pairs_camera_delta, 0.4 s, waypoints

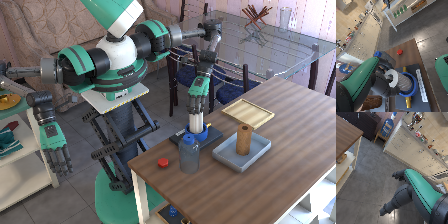R -350 163 1131, 6 82 57, 45 49 -75, 96, tips 15 -12 123, 21 106 124, 4 106 125, -13 107 122, -28 104 102. L 116 -18 1423, 5 83 56, 47 -51 72, 54, tips 15 -11 125, 21 -79 126, 4 -80 126, -12 -73 122, -28 -74 109. Base. Camera 968, -5 -82 -57

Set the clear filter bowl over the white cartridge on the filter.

R: position x=+0 y=+0 z=+0 thumb thumb_x=+0 thumb_y=+0 thumb_z=+0 | L: position x=-6 y=-49 z=-46 rotation rx=-0.2 ry=+0.3 rz=+0.1 grip=+16 thumb thumb_x=+0 thumb_y=+6 thumb_z=+0 index index_x=+0 index_y=-10 index_z=+0 middle middle_x=+0 middle_y=-9 middle_z=+0 ring ring_x=+0 ring_y=-15 ring_z=+0 little little_x=+0 little_y=-16 little_z=-1 | base forward=+0 left=+0 turn_left=+0.0
